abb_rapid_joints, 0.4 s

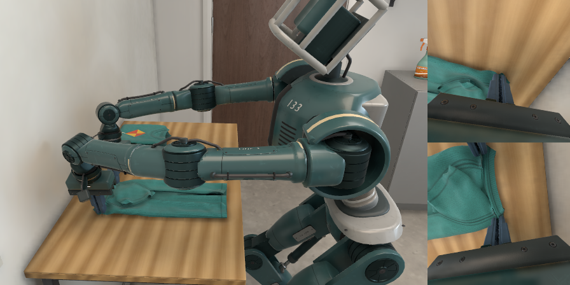R joints 82 4 -80 33 89 -85 -62, 622 -60 778, -4 21 -98, 100 0 -5, 4. L joints 89 7 -104 37 -69 78 -63, 619 80 777, -5 -18 -98, 100 -1 -4, 3. Torso joints 260. Base. Camera 284 824 1373, 3 -89 -46, -100 -4 1
T_ROB_R: MoveAbsJ [82.0,3.6,-80.1,32.6,89.5,-84.9,-61.7], vmax, fine, tool0;
T_ROB_R: g_MoveTo 3.7;
T_ROB_L: MoveAbsJ [89.1,7.0,-103.8,37.1,-68.7,78.2,-62.6], vmax, fine, tool0;
T_ROB_L: g_MoveTo 3.2;
Set_torso [259.7];
Set_base [0.0,0.0,0.0];

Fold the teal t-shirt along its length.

T_ROB_R: MoveAbsJ [82.8,10.9,-79.7,48.7,87.9,-84.2,-53.2], vmax, fine, tool0;
T_ROB_R: g_MoveTo 5.7;
T_ROB_L: MoveAbsJ [93.2,13.7,-104.3,51.9,-70.8,74.1,-54.6], vmax, fine, tool0;
T_ROB_L: g_MoveTo 0.0;
